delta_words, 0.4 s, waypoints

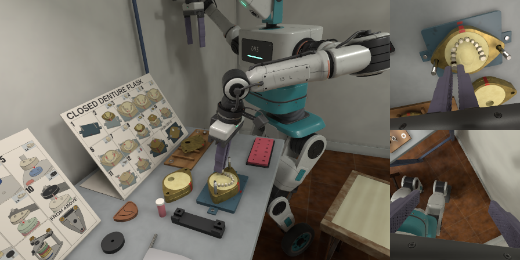R -11 161 1182, 0 100 0, -41 0 91, 128. L 34 431 583, -18 98 10, -51 0 -86, 10. Base. Camera 497, -4 46 89, 100 9 0

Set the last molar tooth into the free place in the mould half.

R right 0 L right 1 down 5 tipaway 0 close 10 B500500500
